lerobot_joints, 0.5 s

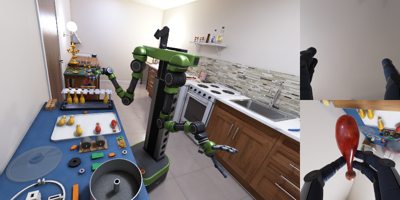R joints 58 6 138 64 -67 -155, 467 -414 292, 80 52 -28, -59 67 -45, 10, tips 0 -15 144, 12 15 146, -12 9 146. L joints 78 -8 131 1 -69 -1, 192 731 167, 22 97 8, 2 8 -100, 126, tips 0 75 145, 12 -74 147, -12 -74 147. Torso joints 500. Base. Camera 864 795 652, -65 -66 -39, -75 65 15
{"right_j1.pos": 58.0, "right_j2.pos": 5.6, "right_j3.pos": 137.5, "right_j4.pos": 64.5, "right_j5.pos": -66.9, "right_j6.pos": -155.0, "right_grip.pos": 8, "right_thumb_x.pos": 0.0, "right_thumb_y.pos": -14.8, "right_thumb_z.pos": 144.3, "right_index_x.pos": 11.5, "right_index_y.pos": 15.5, "right_index_z.pos": 146.1, "right_middle_x.pos": -11.5, "right_middle_y.pos": 9.5, "right_middle_z.pos": 145.7, "left_j1.pos": 78.0, "left_j2.pos": -7.8, "left_j3.pos": 131.0, "left_j4.pos": 0.7, "left_j5.pos": -68.6, "left_j6.pos": -0.6, "left_grip.pos": 100, "left_thumb_x.pos": 0.0, "left_thumb_y.pos": 75.2, "left_thumb_z.pos": 145.4, "left_index_x.pos": 11.5, "left_index_y.pos": -74.1, "left_index_z.pos": 146.5, "left_middle_x.pos": -11.5, "left_middle_y.pos": -74.1, "left_middle_z.pos": 146.5, "t1.pos": 499.6, "forward.pos": 0.0, "left.pos": 0.0, "turn_left.pos": 0.0}

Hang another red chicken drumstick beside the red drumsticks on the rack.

{"right_j1.pos": 75.7, "right_j2.pos": 8.2, "right_j3.pos": 117.4, "right_j4.pos": 83.9, "right_j5.pos": -76.8, "right_j6.pos": -158.7, "right_grip.pos": 0, "right_thumb_x.pos": 0.0, "right_thumb_y.pos": 6.2, "right_thumb_z.pos": 134.3, "right_index_x.pos": 11.5, "right_index_y.pos": -3.4, "right_index_z.pos": 138.2, "right_middle_x.pos": -11.5, "right_middle_y.pos": -7.4, "right_middle_z.pos": 137.7, "left_j1.pos": 78.0, "left_j2.pos": -7.8, "left_j3.pos": 131.0, "left_j4.pos": 0.6, "left_j5.pos": -68.7, "left_j6.pos": -0.5, "left_grip.pos": 100, "left_thumb_x.pos": 0.0, "left_thumb_y.pos": 75.2, "left_thumb_z.pos": 145.4, "left_index_x.pos": 11.5, "left_index_y.pos": -74.1, "left_index_z.pos": 146.5, "left_middle_x.pos": -11.5, "left_middle_y.pos": -74.1, "left_middle_z.pos": 146.5, "t1.pos": 499.6, "forward.pos": 0.0, "left.pos": 0.0, "turn_left.pos": 0.0}
